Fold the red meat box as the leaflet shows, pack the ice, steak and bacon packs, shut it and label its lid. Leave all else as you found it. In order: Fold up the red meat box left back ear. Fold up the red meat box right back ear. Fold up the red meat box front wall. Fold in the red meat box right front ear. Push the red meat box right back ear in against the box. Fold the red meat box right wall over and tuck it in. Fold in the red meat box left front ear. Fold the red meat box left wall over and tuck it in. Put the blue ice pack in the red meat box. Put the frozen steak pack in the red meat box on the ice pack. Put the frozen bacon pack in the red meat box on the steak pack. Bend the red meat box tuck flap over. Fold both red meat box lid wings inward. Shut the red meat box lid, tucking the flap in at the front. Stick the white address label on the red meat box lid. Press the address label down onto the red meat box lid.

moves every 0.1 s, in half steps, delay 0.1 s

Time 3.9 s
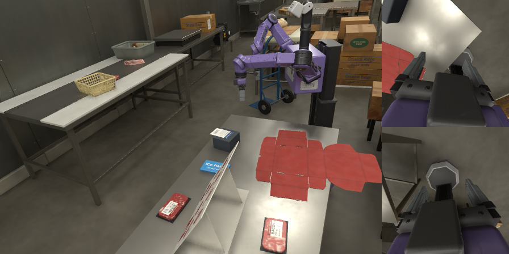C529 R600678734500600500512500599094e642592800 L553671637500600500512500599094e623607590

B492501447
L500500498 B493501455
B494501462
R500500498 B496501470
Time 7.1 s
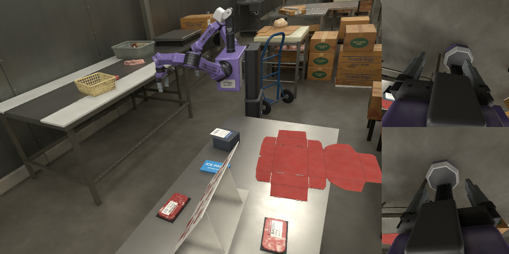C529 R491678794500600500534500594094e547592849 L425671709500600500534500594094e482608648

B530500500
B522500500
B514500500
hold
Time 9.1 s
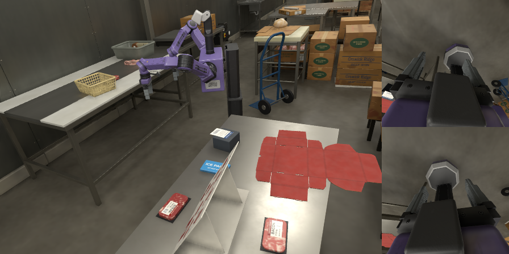C529 R442678779500600500505500600094e474592847 L403671679500600500505500600094e476608636

B537502564
B539502565
B540503570
B543503572
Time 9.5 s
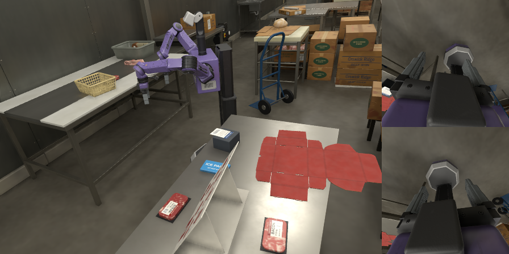C529 R423678763500600500487500599094e442592836 L403671657500600500487500599094e483608628

B544503575
B546503576
B547504580
L502500498 B548504582
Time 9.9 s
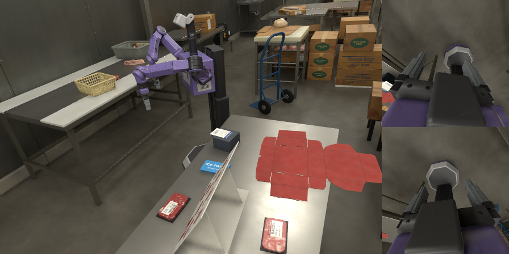C529 R405678740500600500466500594094e408592814 L408671632500600500466500594094e492608621

L502500498 B549504583
B550504584
B552504587
R500500498 B553505590
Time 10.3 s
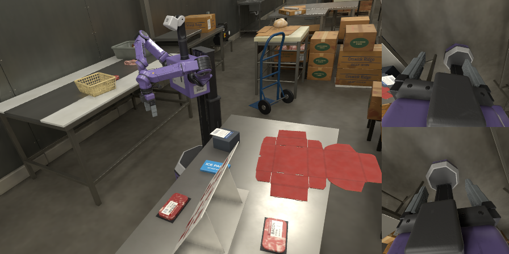C529 R391678710500600500445500584094e377592783 L419671606500600500445500584094e504608615

B554505591
B554505592
B554505591
B555505593
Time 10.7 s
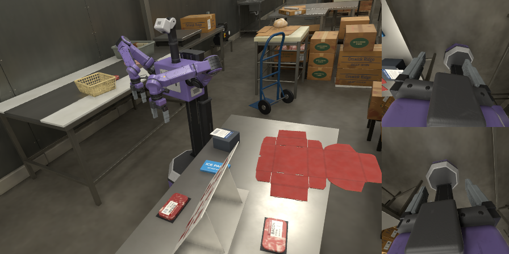C529 R385678680500600500428500569094e357592753 L435671585500600500428500569094e515608612

B556505593
B556505594
B556506595
B556506596
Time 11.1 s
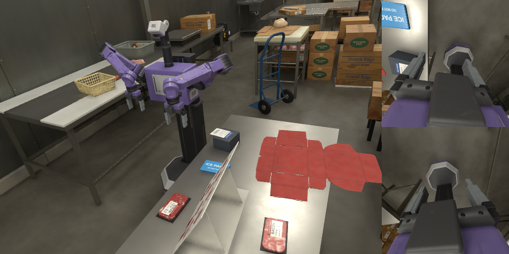C529 R387678639500600500411500545094e338592695 L463671563500600500411500545094e533608613

B556506594
B556506593
B556506593
B556506593
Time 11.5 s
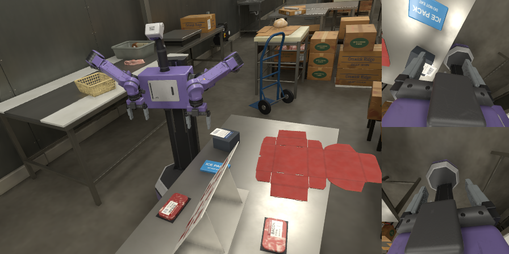C529 R398678608500600500403500523094e337592657 L490671552500600500403500523094e544608616

B555506591
B554506590
B553505588
B553505586
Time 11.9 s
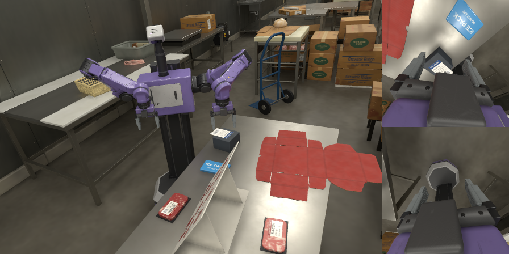C529 R421678574500600500400500493094e350592597 L525671548500600500400500493094e559608626

B552505584
B551505584
B549505581
B549504578
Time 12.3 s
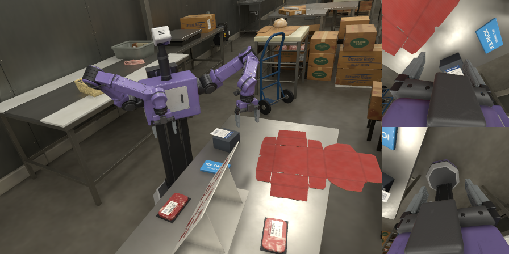C529 R447678551500600500405500469094e373592557 L555671552500600500405500469094e568608636

B547504575
B546504573
B544504572
B543503567
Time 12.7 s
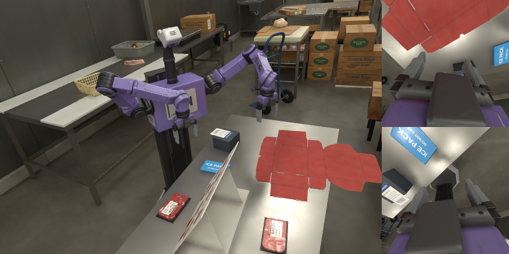C529 R472678539500600500413500450094e394592533 L577671561500600500413500450094e573608645

B542503564
B540503562
B538502560
L500500500 B536502556
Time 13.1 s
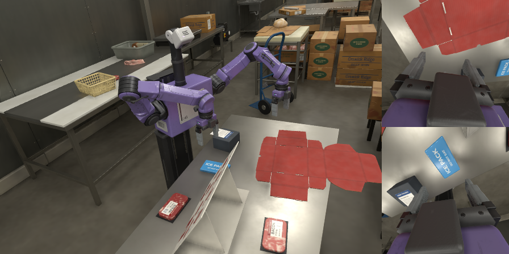C529 R499678531500600500425500434094e424592510 L598671574500600500425500434094e577608655

R498498502 B535502553
B533502552
B530501546
B528501543
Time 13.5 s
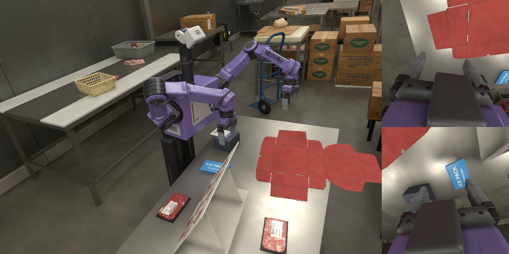C529 R523678529500600500438500422094e452592495 L613671588500600500437500422094e578608665

L498498500 B526501540
B525501538
B522501533
B520500530
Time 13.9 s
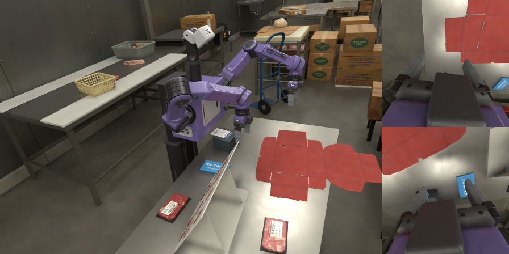C529 R540677530500600500448500415094e475592488 L622671600500600500448500415094e578608671

R498500500 B517500528
B515500525
L498500500 B513500523
B511500519
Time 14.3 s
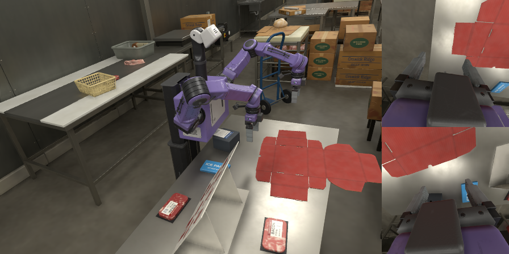C529 R552678532500600500455500411094e490592484 L628671608500600500455500411094e578608675

B508500515
R498500498 L498500498 B506500511
L498498498 B503500508
hold
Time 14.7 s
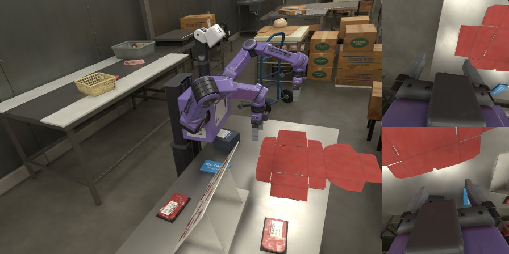C529 R558678533500600500459500409094e498592482 L631671612500600500459500409094e578608678

hold
hold
hold
hold
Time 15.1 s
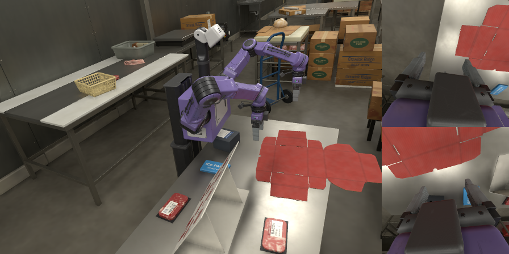C529 R558678533500600500459500409094e498592482 L630671613500600500459500409094e578608678

hold
hold
hold
Re492480521
Re482458550
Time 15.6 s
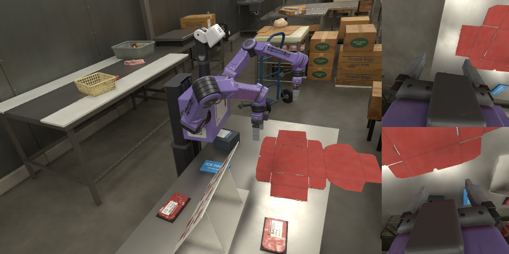C529 R558678533500600500459500409094e498592482 L630671613500600500459500409094e578608678

Re475440580
Re471434595
Re472438606
Re474446608
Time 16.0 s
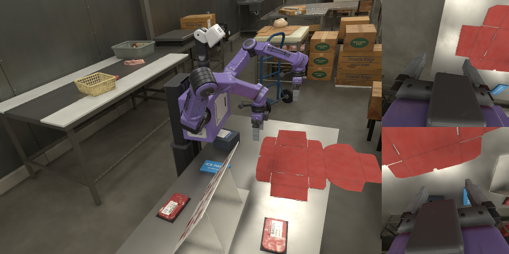C529 R558678534500600500460500409094e494583496 L630671613500600500459500409094e578608678

Re481462586
hold
hold
hold
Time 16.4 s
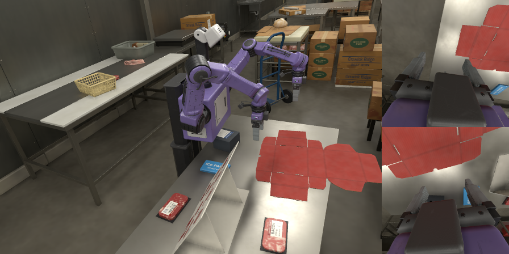C529 R558678534500600500459500409094e492578506 L630671613500600500459500409094e578608678

hold
hold
hold
R532518485498498498500e534514480 L511522469502498498460
R564538469498496496500e565526473 L523546438504496498460
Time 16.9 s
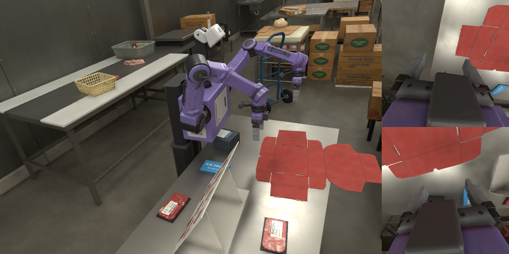C529 R558678533500600500459500409094e492578507 L630671613500600500459500409094e578608678

R594554454499496494500e589536474 L534566411506496499460
R607564445499496494500e594540482 L541576398506496499460
R609564445497496492500e594542488 L542576396506496497460
R608562449497494492500e592548490 L537576397507496495477
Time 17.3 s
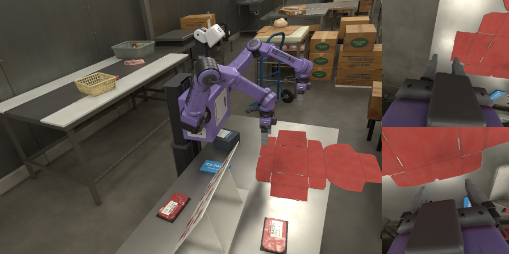C529 R571685527502600499461500408094e507584502 L635680600500600504461503408012e586607662

R606560451495494491500 L537574397507494495500
R608562449497494492500 L538576395507494495500
R608564447497494492500 L540578396506494497500
R604560449497496492500 L537574399504496496500
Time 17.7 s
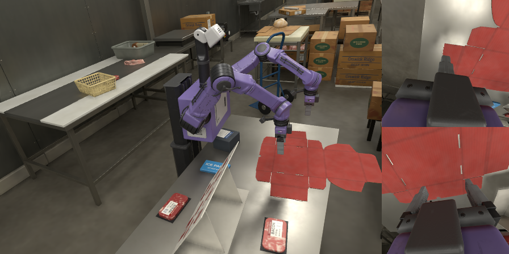C529 R587695519506600498464500407094e520592501 L641692585502600508464508407000e593611642

R577544462 L526554426
L515530455
R517508494
hold
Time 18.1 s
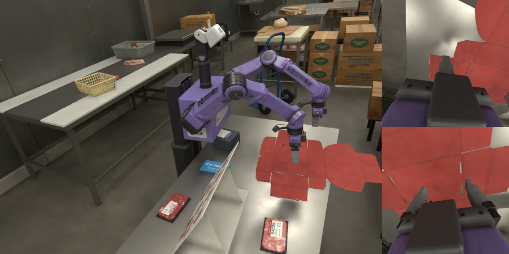C529 R599702513509600497465500406094e527598501 L645700574503599510466510407000e595617631

hold
hold
hold
hold
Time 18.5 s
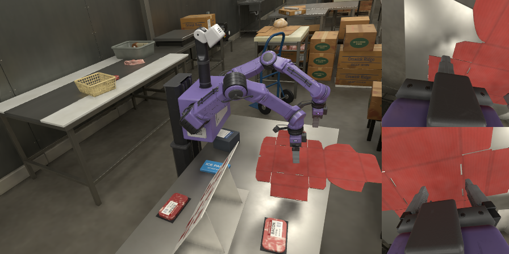C529 R599702513509599496465500406094e527598501 L645700574503600509466510407000e595617631

R500528500 L500520500
R502558498 L500542500e511524495
R502582498500498500500 L500562498502498500500e511532491
R504582498 L502568496
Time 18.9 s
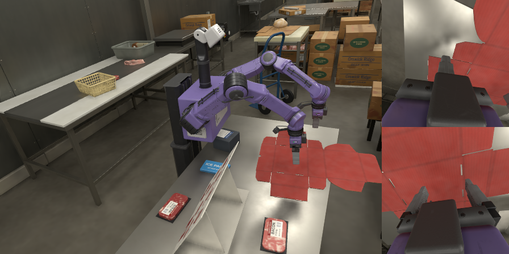C529 R599706513509599496465500406094e530601501 L645703574503599509466510407000e596619631

R502558500 L500564496
L499556494
R498510500 L496538496
hold
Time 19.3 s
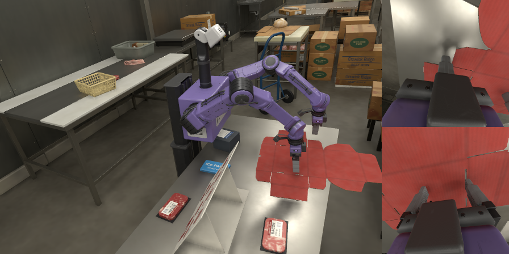C529 R600715513509599496466500406094e533605502 L645713573503599510466511406000e598624628

hold
hold
hold
hold
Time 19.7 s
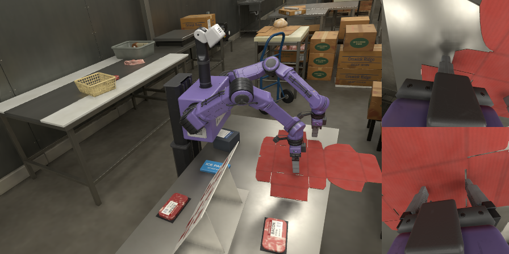C529 R600715513509599496466500406094e533605502 L645715573503599510466511406000e598624628

R500502500
R500506500
R500510500
R500514500
R500514500
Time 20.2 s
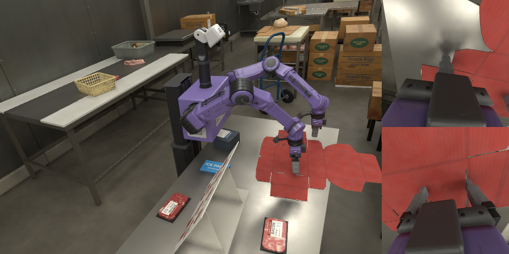C529 R600717513509599496466500406094e534605502 L645715573503599510466511406000e598624628

R500514500
R500514500
R500514500
R500500500
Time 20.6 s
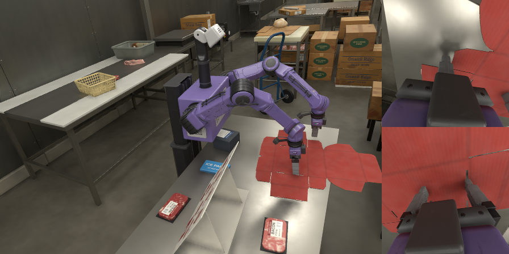C529 R600718513510599496466500406094e535606502 L645715573503599510466511406000e598624628

hold
hold
hold
hold
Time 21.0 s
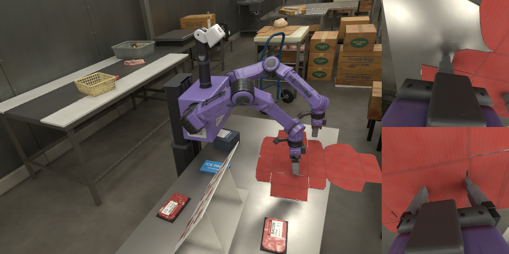C529 R600718513509599497466500406094e534606502 L645715573503599510466511406000e598624628

hold
R500506500 L500508498
R500512500 L500518498
R500518500 L499524494
R500524498 L497524492
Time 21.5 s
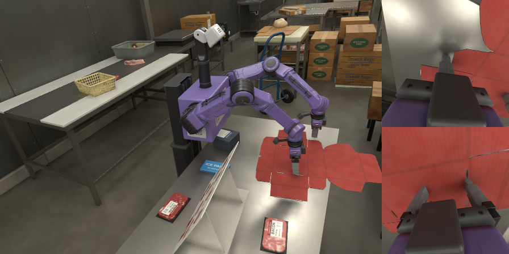C529 R600718513510599496466500406094e534606502 L645716572503599510466511406000e598625628

L497520488
R500524498500502500500 L498514484
L498508480
L496506479
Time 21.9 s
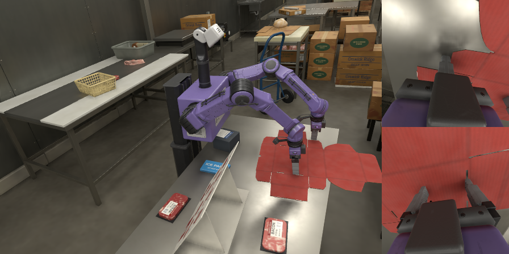C529 R600718513510599496466500406094e535606502 L644719570504599510466511406000e598627625

L498504484
L498502486
L499496488
L499488488498500502500
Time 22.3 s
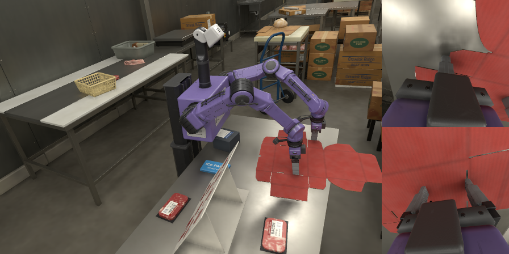C529 R600718513510599496466500406094e535606502 L644719570504599511466512407000e598627624

L499478488494500503500
L498470486487500505500
R500524500500500500500 L494462479479500508500
L493456473471500511500
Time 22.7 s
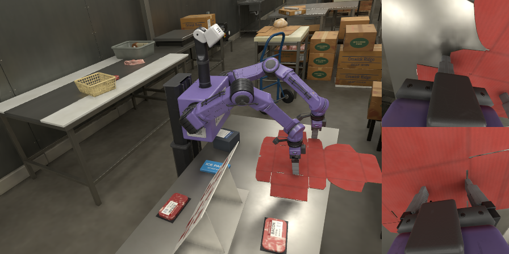C529 R600718513510599496466500406093e535606502 L644714569503600507466507406000e598625626

L490450465468500513500
L487448456468500513500e504494541
L482452444475500509500e500494518
L479460433e497494494
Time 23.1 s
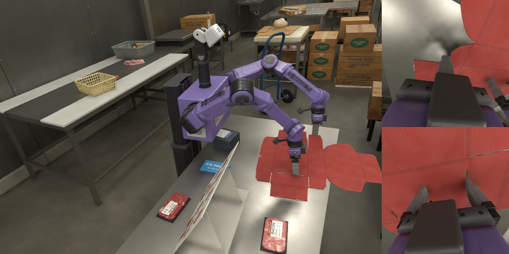C529 R600718513510599496466500406093e535606502 L642706565497600492466491406000e598623633

L476476425498500502500e493496457
L473490417510500497500
L471510412519500494500
L472528410521500494500
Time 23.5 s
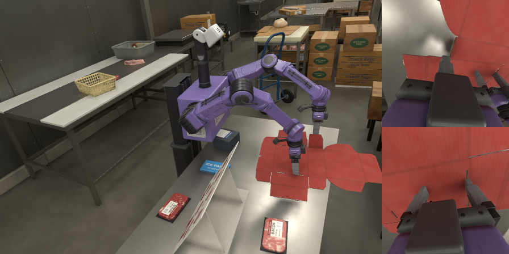C529 R600718513511599496466500406093e535606502 L638702554498600493466493406000e596622624

L475536417515500496500
R500524498 L476542425
L481552438
L485558450
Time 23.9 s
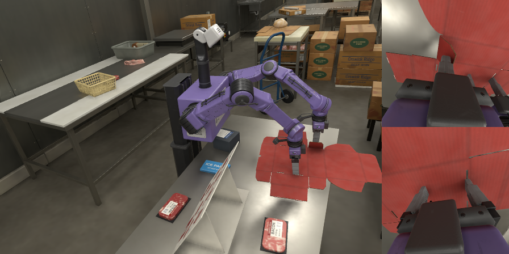C529 R600718513510599496466500406093e535606502 L634707542500600500466500406000e593627610

L492556465
L497552475
L500536486
L501518492
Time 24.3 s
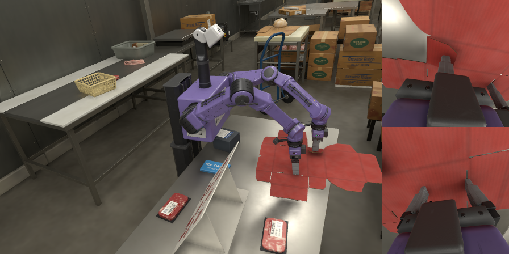C529 R600718513510599496466500406093e535606502 L632714538500600500466500406000e592631606

L506484505e505490511
R500522498 L510454515e507472527
R500508498 L517430532
R500492498 L521418545
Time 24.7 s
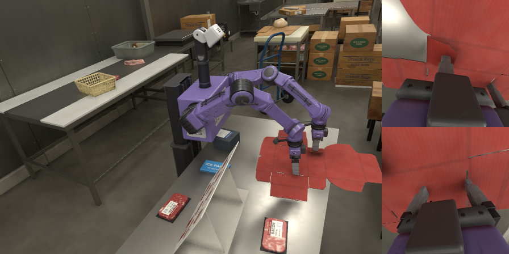C529 R600718513510599496466500406093e535606502 L632712539500600500466500406000e592631606

R500476498 L522414553
R500462500 L518412552
R500464500 L512432540
R498476502
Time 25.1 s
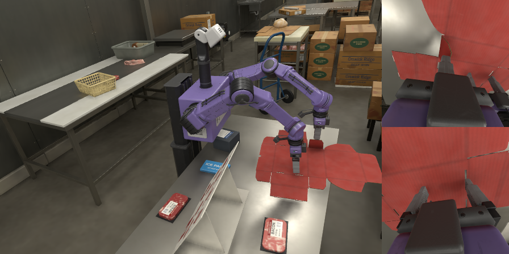C529 R600715513510599496466500406094e533604502 L636699546500600499466500406000e593622614

hold
hold
hold
hold
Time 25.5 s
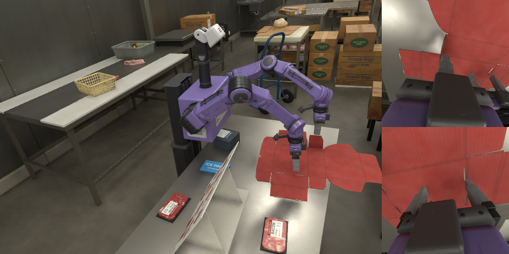C529 R600713513510599496466500406094e532603502 L637695548500600500466500406000e593619617

hold
hold
R506500464498500502460 L469504487499502494540
R514500429497500506460 L439506473497502490540e487468505
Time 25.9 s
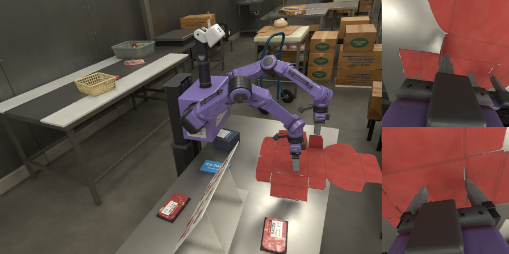C529 R600713512510599496466500406080e532603502 L636696548500600500466500406002e593619617

R517498395497502508460 L410510462496502485540e479456504
R519496383497502510460 L402516461496500485540e476458497
R519496379495502510460 L406538474495500487540e481468494
R521496380495500511500 L418560491497500492523
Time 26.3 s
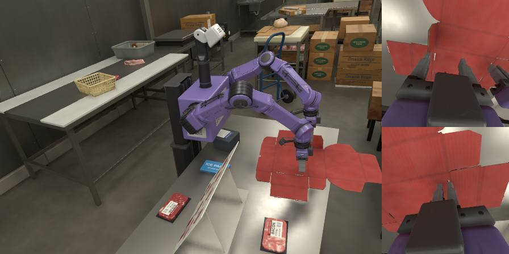C529 R603712496505600494465497406000e532608495 L622698542508600497466500406082e590612617

R521496382493500511500 L431580507
R521498382495500510500 L444588514
R518504389495500510500 L460586512
R517512399495502508500e515560475 L475576509e507526487
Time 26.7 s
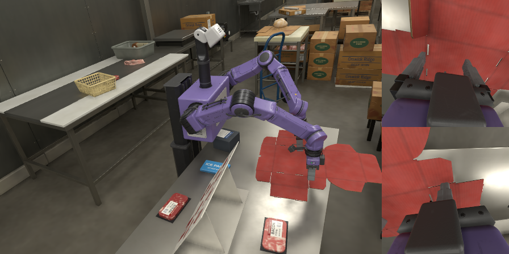C529 R606712478499600492466492406000e534615490 L612710544510599497466500406094e589612615

R513526433 L487558505
R510538467 L496544502
R507540495 L500532502
R505532507 L500526500
